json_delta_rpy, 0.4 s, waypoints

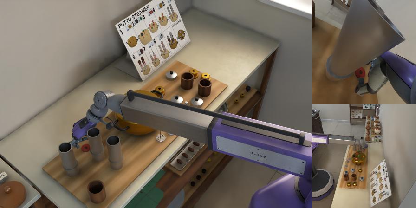R 712 524 27, 0 -1 -100, 8 100 -1, 24, tips 16 18 106, 16 78 105, 6 36 86, -9 31 78, -18 32 70. Base. Camera -201 689 1148, 62 -33 -71, -48 -88 -1

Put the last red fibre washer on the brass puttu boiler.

{"arm": {"position": {"x": 0.6, "y": -1.5, "z": -13.7}, "rotation": {"roll": 0.0, "pitch": -0.1, "yaw": 0.0}, "thumb": {"thumb_x": 0.4, "thumb_y": -0.5, "thumb_z": -0.2}, "index": {"index_x": -0.1, "index_y": -0.3, "index_z": 0.0}, "middle": {"middle_x": 0.0, "middle_y": 0.1, "middle_z": 0.2}, "ring": {"ring_x": 0.0, "ring_y": -0.1, "ring_z": -0.5}, "little": {"little_x": 0.6, "little_y": 0.7, "little_z": 0.3}}, "base": {"forward": -0.1, "left": 0.2, "turn_left": 0.0}}
